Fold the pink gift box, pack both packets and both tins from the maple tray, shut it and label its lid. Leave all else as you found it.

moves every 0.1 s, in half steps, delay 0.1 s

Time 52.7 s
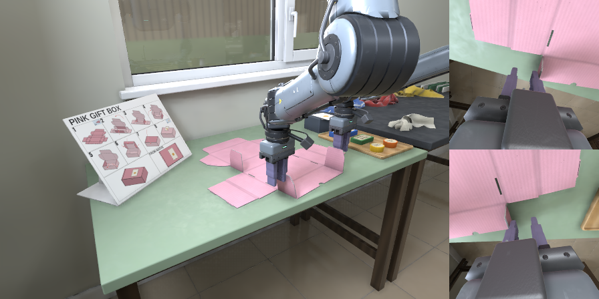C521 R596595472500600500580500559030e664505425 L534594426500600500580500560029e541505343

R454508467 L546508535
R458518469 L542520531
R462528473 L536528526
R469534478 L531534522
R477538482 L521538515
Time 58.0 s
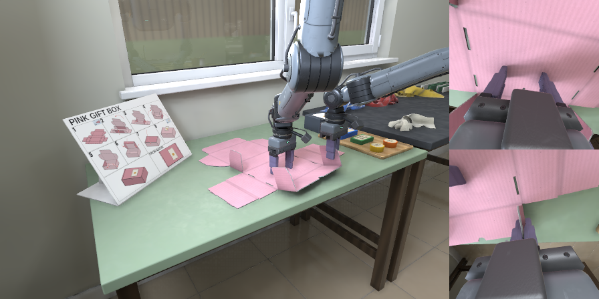C521 R589598469501600500579499561007e659507428 L545608469500600500579500561070e541511389

L500502498
R500500500 L502506496
R498500500 L500510496
L500512494
R491494509500500502500 L501514492
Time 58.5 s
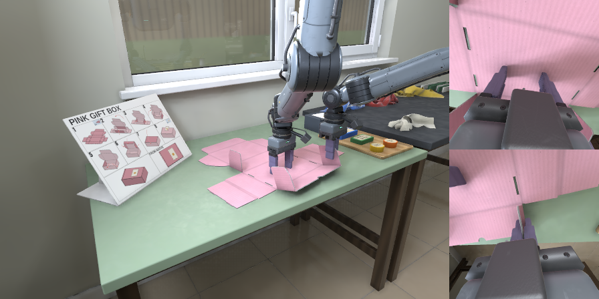C521 R589599469501600500580499561007e659507428 L545608469500600500579500561070e541511389

R480490525
R469490540
R463494544
R463502546
R463510544
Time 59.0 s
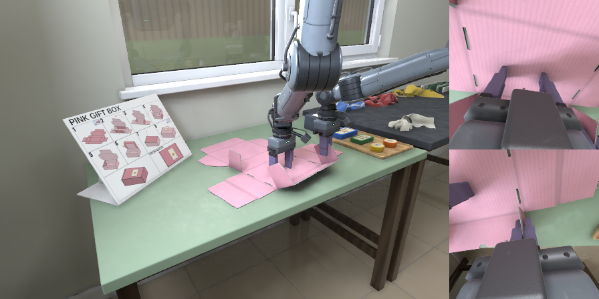C521 R584597477501600499579500561008e652509433 L544608469500600500579500561070e541511389

R465516542
R467522540
R470530536
R474536532
R480532523502502502522
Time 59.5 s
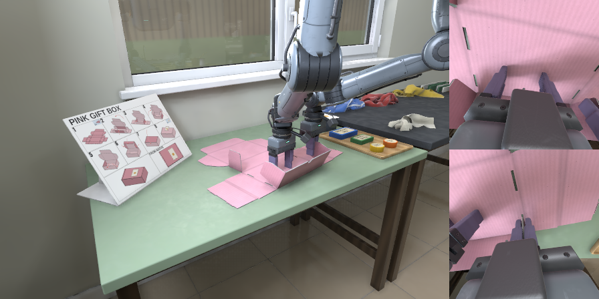C521 R575603487501600499579500561008e640511440 L544608469500600500579500561070e541511389

R491520509
hold
hold
hold
hold
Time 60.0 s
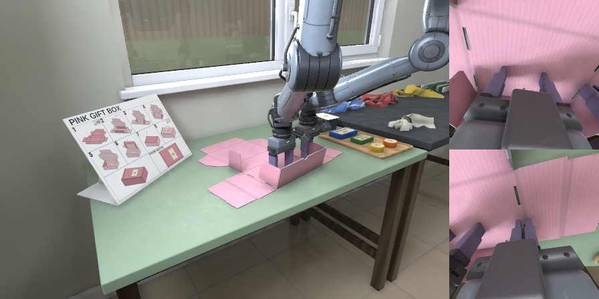C521 R573606490500600499579500561023e638511441 L544608469500600500579500561070e541511389

hold
hold
hold
hold
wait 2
R504500496
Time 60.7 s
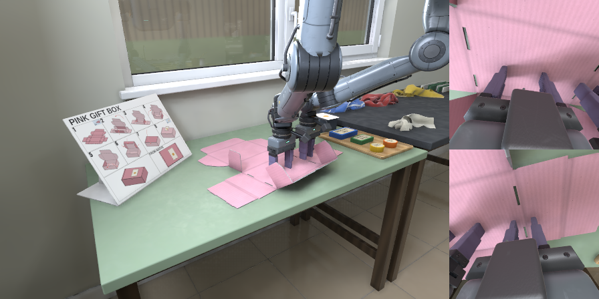C521 R573606490500600500580500561030e638511441 L544608469500600500579500561070e541511389

R504502496
hold
hold
hold
R483470515500498498500 L498502498
R466444528500494498500 L494488504500500500460
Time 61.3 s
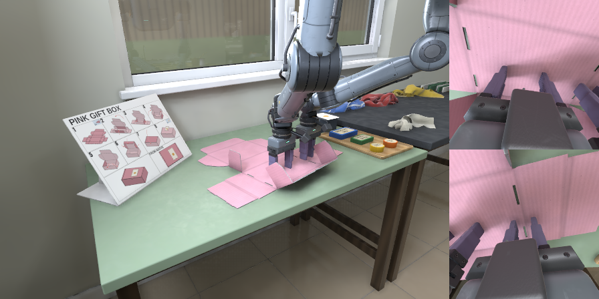C521 R574606490500600499579500561030e638511442 L544608469500600500579500561070e541511389

R466454522500482500500 L485472513
R478478503500470500500 L477462514
R485492489500466500500 L473462508
R483496485500464500500 L467462508
R483496485500464500500 L463462512
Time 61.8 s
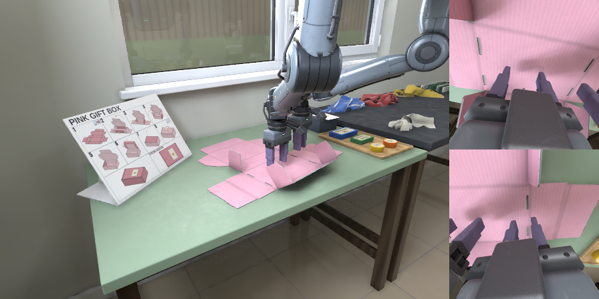C521 R566597492501600500564500577030e638512446 L539600471500600500579500561043e539511387

R485496487500464500500 L461466511
R487498487500464500500 L457470511
R485500485500464500500 L455474513
R485500485500466500500 L453476515
R485502487500466500540 L453474515
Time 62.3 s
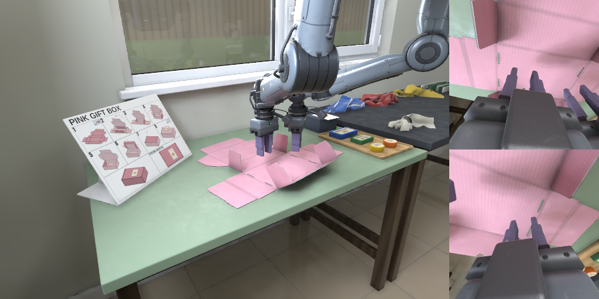C521 R562596488501600500534499594030e638512450 L527592474500600500579500561030e537511388

R487504487498464500540 L455474513
R487504485498464500540 L455476513
R487506485500464500540 L453482513
R487508487500464502540 L451488513
R487508487500466502534 L449496513
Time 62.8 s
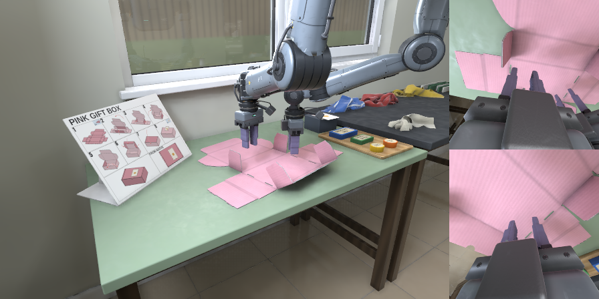C521 R558597484501600500500500600049e637512453 L515585478500600500579500561030e535510393

R489510485500466500500 L447500512
R487512485500464500500 L447504510
R487512487500464500500 L451510511
R489512487500464500500 L465524508
R489510487500464500500 L484538503
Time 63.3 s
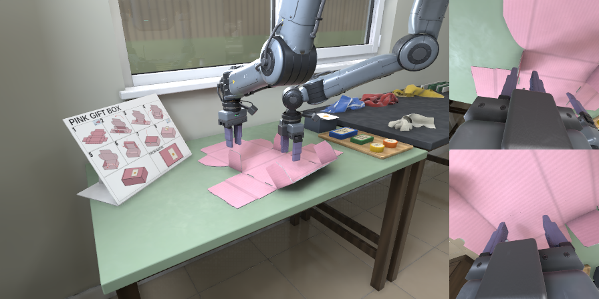C521 R555600480500600500466500594076e635511457 L501587481500600500579500561030e529508399

R489512485500466500500 L494548500
R487514485500468500500 L500554500
R487522489500474500500 L500554502
R486530493500482500500 L500550502500498500470
R492526495498490500500 L500530500
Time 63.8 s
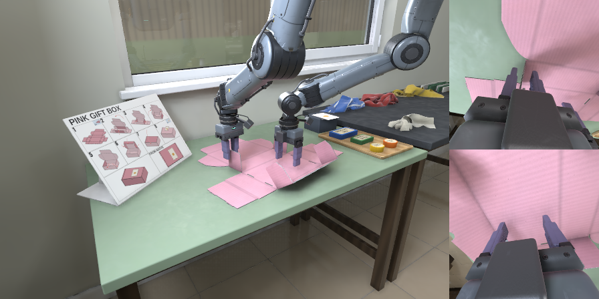C521 R552605477500600501441499581076e630510461 L500601482500600500579500561030e525505406

R498514498 L502510500500500500500
R502508498
R504508498 L502500500
R502508498
R504510498
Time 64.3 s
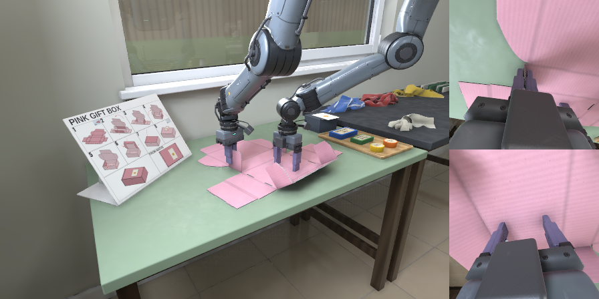C521 R551608476500600500438500579076e628510461 L500603482500600500579500562007e525504407

R504514498 L502498502
R506518498 L504496500
L513486489504500502500
L522474473506500504500
L531472462504502502500
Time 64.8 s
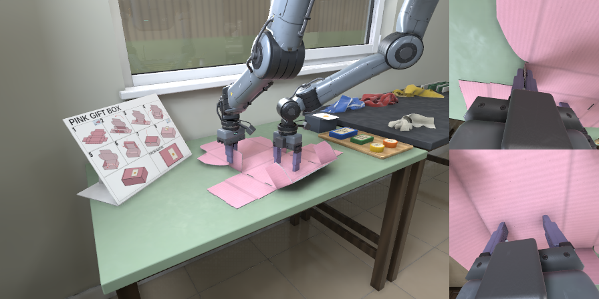C521 R551608476500600500439500579076e629510461 L501601481497600503578501562007e526506403

L535478458504502502500
L539484457506502502500
L541490455504504502500
L543502453504504502500
L543512453504504502500
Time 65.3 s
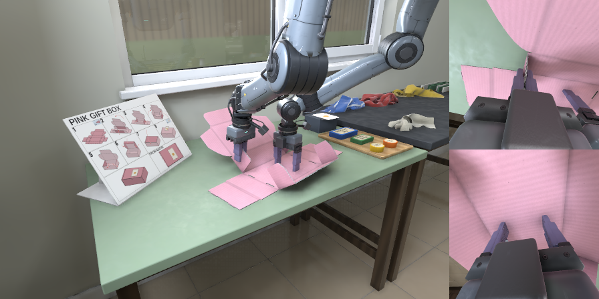C521 R551608476500600500438500579074e629510461 L509597470491599511578500563007e532511381

L543524451502504502500
L543534451502504502500e497500454
L541544453502506502500
L535550460502506502500
L524542476500504502500
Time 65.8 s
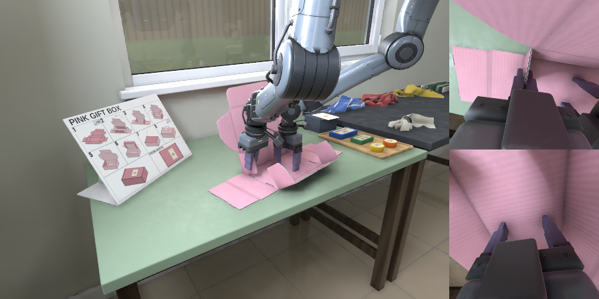C521 R551608476500600500438500579074e629510461 L517602460487598517578500562008e532511368

L511528489
L504518496
L502514500
hold
L500512502498502498500
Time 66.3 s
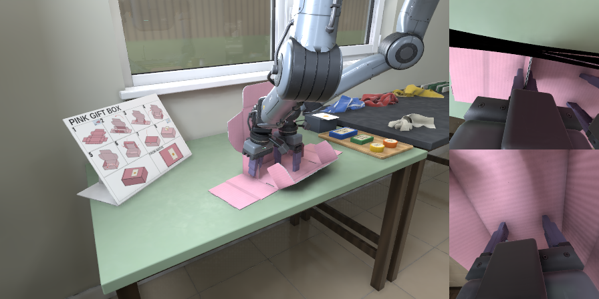C521 R551608476500600500438500579074e629510461 L518604458486597518578500562007e532511368

hold
hold
R512486499500498500500
R522454497500496500500
R532424498
R544414495
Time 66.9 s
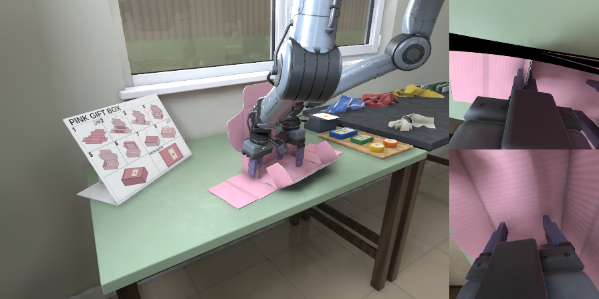C521 R555599475500600500437500577076e637511459 L518605459486597518579500562007e532511368

R552414498
R558420500
R572444505
R586472510
R593494512
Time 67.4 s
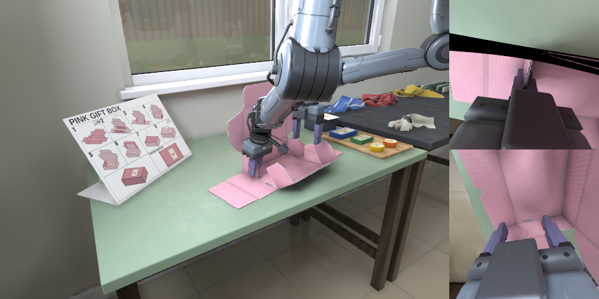C521 R573582476500600500437500577076e656511447 L518605459486597518579500562007e532511368

R585510512
R556538508
R520556507
R489532521 L502510496
R472500536
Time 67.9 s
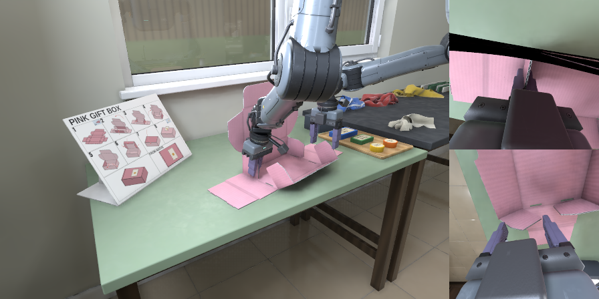C521 R584590479501600500437501577076e663509448 L518605459486597518578500562007e532511368

R459492547
R456498551502500500500
R458510551
R463516548e458504529
R478516529e477500518
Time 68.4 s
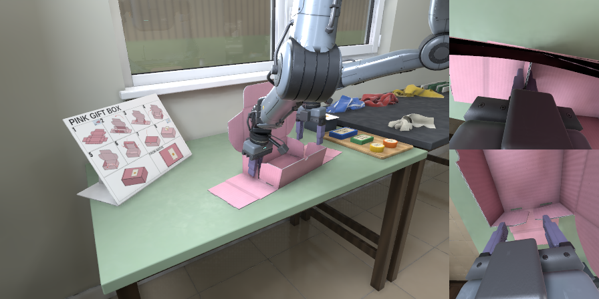C521 R573590492501600500436501577076e649511454 L518605459486597518579500562007e532511368

R493512508
R502512498
R504516496
R504520494
R505522492
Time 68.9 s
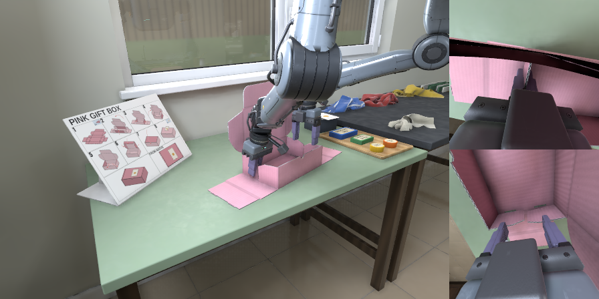C521 R572591493501600500436500577074e648511455 L518605459486597518578500562007e532511368

hold
hold
L500500498500500500500
hold
hold
hold
L500500498500500500500
hold
hold
hold
L500500498500500500523
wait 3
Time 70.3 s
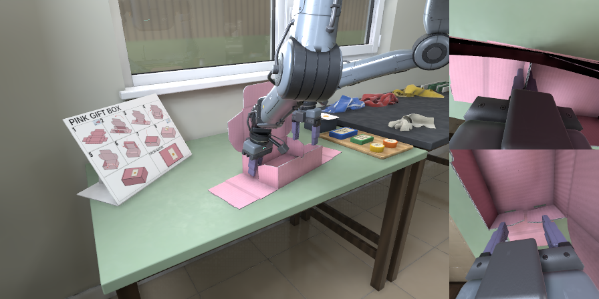C521 R572591493501600500436500577074e649511455 L518605459486597517578500563007e532511368

hold
R507522492
hold
hold
L500492494498502500500
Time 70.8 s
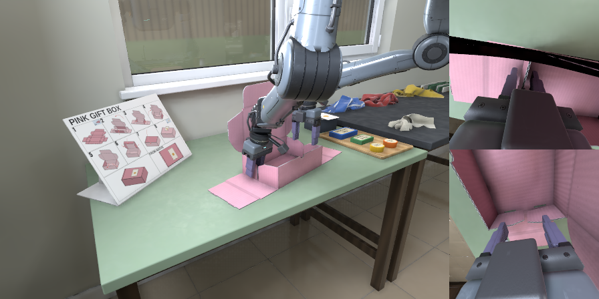C521 R572591493500600500436500577075e649511455 L518605459486597518578500563030e532511368

L507462488494502496500
L513430485492502493500
L515412485492500495500
L509414481492498495500
L488442467494498496500
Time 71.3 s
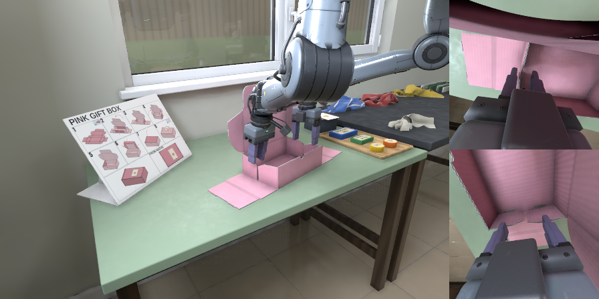C521 R572591493500600500436500577075e649511455 L521587456490599512578500562030e535510361

L465474456494500496500
L446502444492500493500
L436518438492498493500
L432526433492498495500
L428526433494498496500
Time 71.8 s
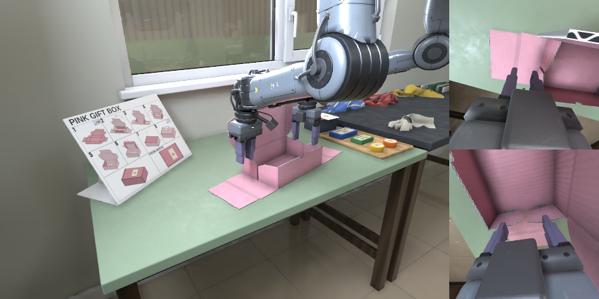C521 R572591493500600500436500577075e649511455 L506586441495600506578500563030e544509357

L428526433494498496500
L430526433494500496500
L430524435492500495500
L436522442
L462512465496498498500
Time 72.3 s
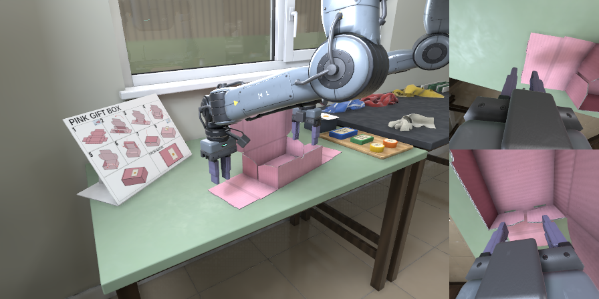C521 R572591493500600500436500577075e649511455 L487593424500600501577500563030e545510361

hold
hold
L500500496
hold
hold
L500502496
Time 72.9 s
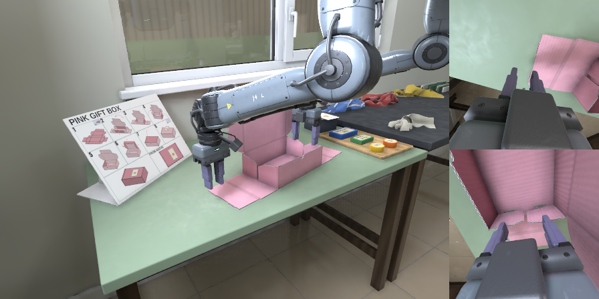C521 R572591493500600500436500577075e649511455 L486594423500600500577500564030e545510362

hold
hold
L500504498
L496530496
L492558493
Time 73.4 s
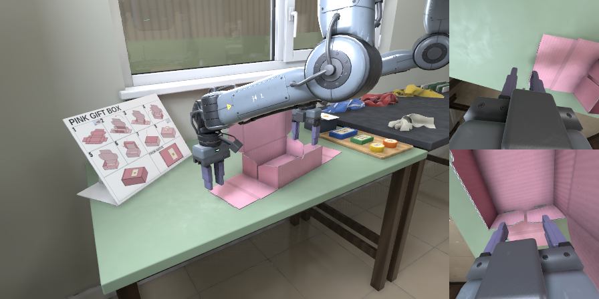C521 R572591493500600500436500577075e649511455 L486597422500600500577500564030e543510362

L494564494
L496554498
L500538500
L504522500
L514510505
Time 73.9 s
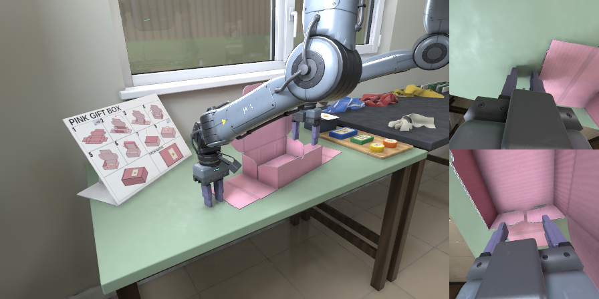C521 R572591493500600500436500577075e649511455 L485609422500600500577500564030e537510363

L519504511
L517502511
L514500507
L508490503
L508482503
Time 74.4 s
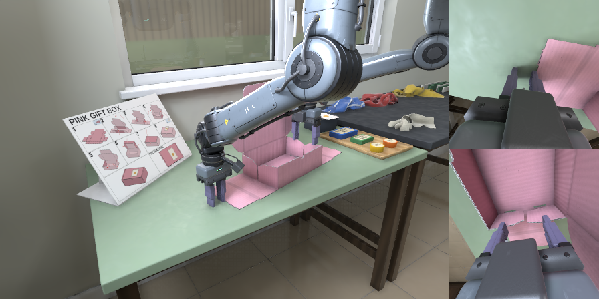C521 R572591493500600500436500577075e649511455 L486608423500600500577501564028e538511363

L508486503
hold
hold
hold
L510478505
L514456507
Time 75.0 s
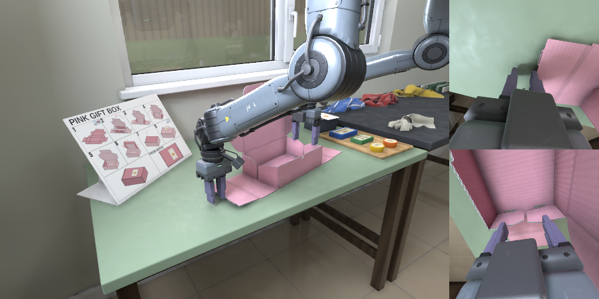C521 R572591493500600500436500577075e649511455 L487606424500600500577501564028e539510362

L521448513
L523454516
L502482498
L477514478
L476544476
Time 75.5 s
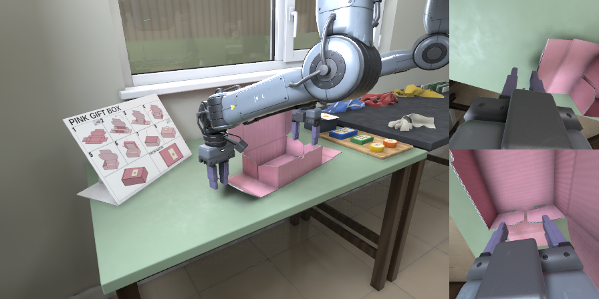C521 R572591493500600500436500577075e649511455 L488597425500600500577500564030e543510362

L487560487
L498552496
L506534500
L510518505
L512506507
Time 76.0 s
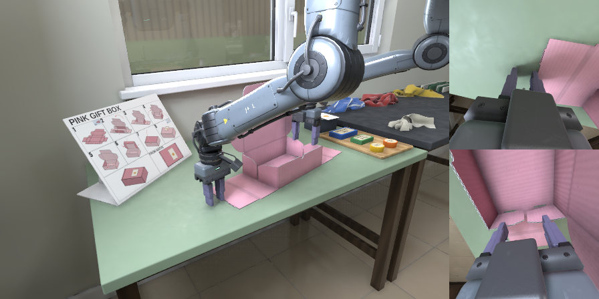C521 R572591493500600500436500577075e649511455 L486608423500600500577500564030e538511363

L510498505
L510492505
L512476507
L515462511
L525454518
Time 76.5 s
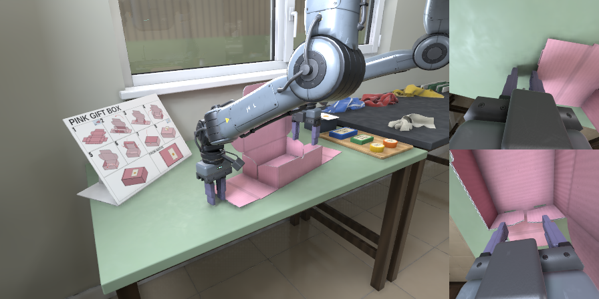C521 R572591493500600501436500577075e649511455 L487605424499600499577501564028e540510362

L531454522
L538460529
L542470531502502498537
L538486529
L532508524
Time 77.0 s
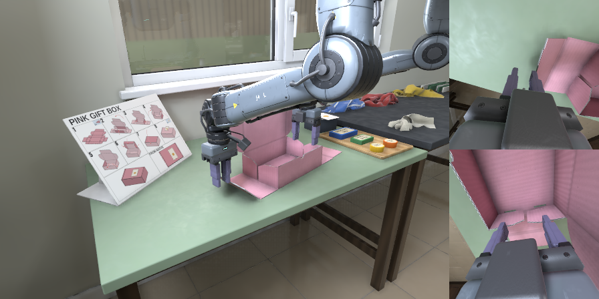C521 R572591493501600501437500577075e649511455 L493594428499600499577501564027e545510361

L527534518
L514544507
L510550503504500496500
L514556507504500494500
L510538505502500498500
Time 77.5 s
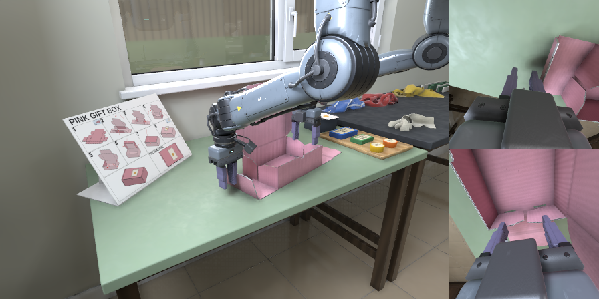C521 R572591493501600501437500577075e649511455 L496601432501600501577498563036e543511363

hold
L502502498500500500500
hold
L504500498
hold
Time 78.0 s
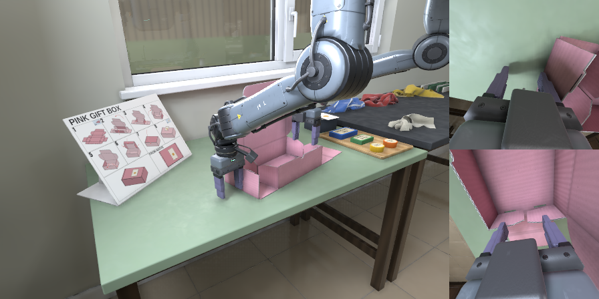C521 R572591493500600500437500577075e649511455 L497606433502600503577496564063e542511365

hold
hold
Le486500493
Le473498488
Le467496488
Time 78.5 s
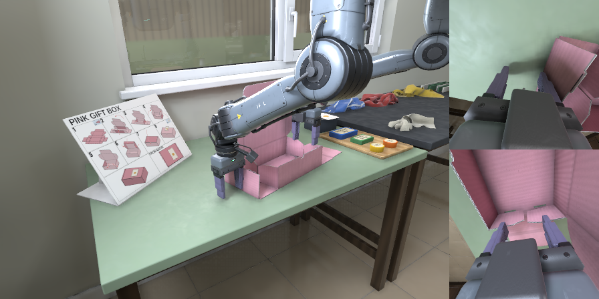C521 R572591493500600500437500577075e649511455 L498606433502600503577497564064e541511364

L502500498e465496488
L500498500502500498500e472498494
L500496502505502492500e492500505
L502490506509502489500
L507478509511500487500
